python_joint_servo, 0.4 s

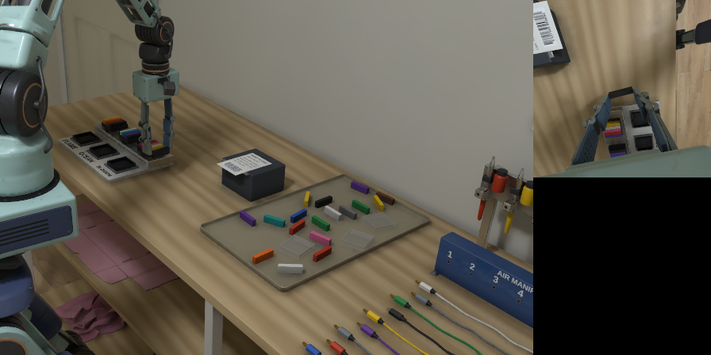R joints -44 39 -13 102 12 39 -75, 444 280 874, 1 0 -100, -99 -17 -1, 49. Torso joints 368. Base. Camera -224 -1047 1533, 54 71 -45, 81 -58 6
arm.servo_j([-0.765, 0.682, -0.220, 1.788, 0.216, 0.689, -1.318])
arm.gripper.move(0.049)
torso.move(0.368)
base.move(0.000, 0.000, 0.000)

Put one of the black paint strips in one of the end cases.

arm.servo_j([-0.914, 0.775, -0.206, 1.598, 0.212, 0.782, -1.094])
arm.gripper.move(0.044)
